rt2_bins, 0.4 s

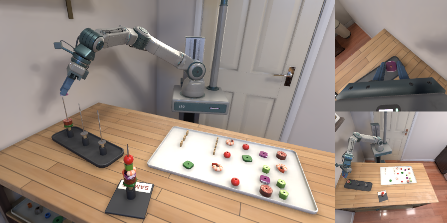R 574 -537 216, 29 -49 -82, -86 -51 0, 32. Camera 1259 -88 471, -90 -5 -42, -7 100 3

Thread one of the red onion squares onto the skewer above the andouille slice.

0 130 124 120 128 128 128 183
